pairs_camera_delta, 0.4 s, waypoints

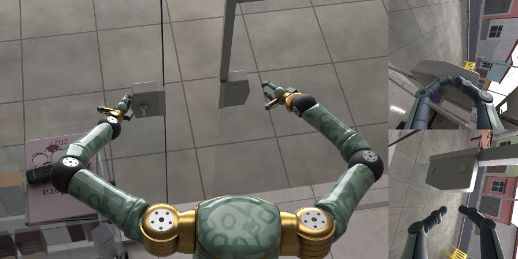R 209 -117 1903, -54 -30 79, -33 -79 -52, 14, tips 0 -13 96, 0 12 97. L -192 -87 1907, 24 -49 84, 15 -84 -53, 4, tips 0 8 97, 0 -7 96. Camera 2676, 2 -53 -85

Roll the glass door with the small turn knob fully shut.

R: position x=-5 y=-2 z=+16 rotation rx=+2.7 ry=-2.0 rz=+5.2 grip=+1 thumb thumb_x=+0 thumb_y=+0 thumb_z=+0 index index_x=+0 index_y=+0 index_z=+0 | L: position x=+21 y=-3 z=+3 rotation rx=+1.1 ry=+0.7 rz=+0.0 grip=+10 thumb thumb_x=+0 thumb_y=+10 thumb_z=+3 index index_x=+0 index_y=+0 index_z=+0
